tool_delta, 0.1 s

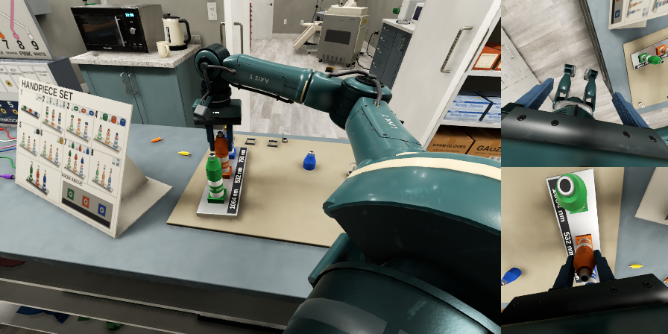R -77 333 516, 0 100 0, -100 0 1, 35. L -241 55 129, 0 100 0, 68 0 73, 110. Base. Head -47 38. Camera 456, 0 62 79, 100 0 0

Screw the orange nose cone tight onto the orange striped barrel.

R499501500499500555489 L500500500 B500500500
